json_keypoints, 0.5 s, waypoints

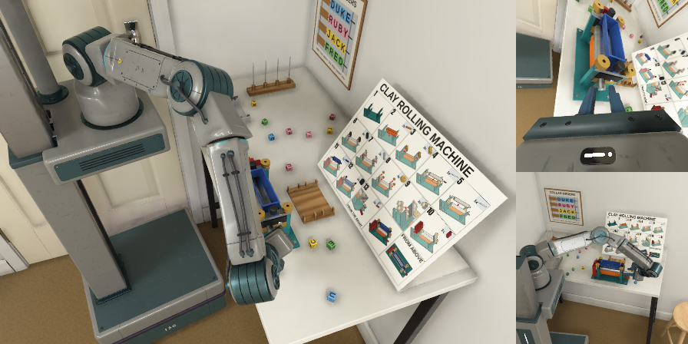R 273 -507 86, 50 64 -58, 81 -12 57, 24. Camera 24 -932 796, 32 62 -72, 89 -46 0
{"arm": {"points": [213.0, -583.7, 156.2, 255.5, -504.2, 74.0, 291.2, -509.6, 99.0]}}

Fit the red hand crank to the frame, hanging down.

{"arm": {"points": [210.0, -588.0, 159.1, 252.6, -508.4, 77.0, 288.3, -513.7, 102.1]}}
